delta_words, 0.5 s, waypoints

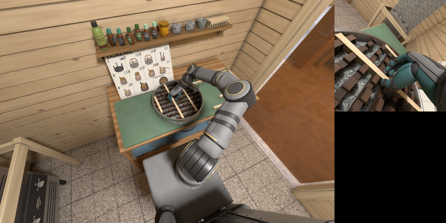R 43 638 512, -4 100 0, -93 -4 -37, 19, tips 12 23 104, 19 55 105, 5 54 105. Base. Head -22 56. Camera 721, 0 83 55, 100 0 0

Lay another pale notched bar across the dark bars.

R right 153 up 23 away 11 cw 33 open 1t501500501i500500500m500501500
